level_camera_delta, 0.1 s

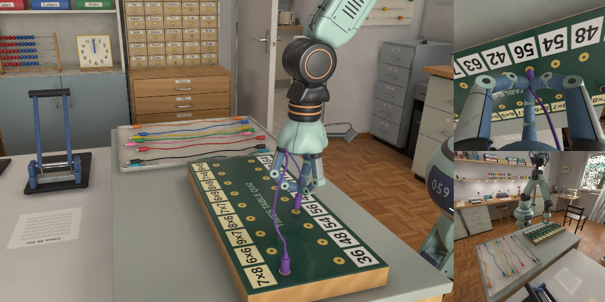R 140 348 671, 0 100 0, -49 0 -87, 1, tips 0 -9 133, 8 4 132, -6 3 132. Base. Camera 436, 0 37 93, 100 0 0

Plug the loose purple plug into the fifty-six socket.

R498502499500500500499t500501499i499500500m501500500
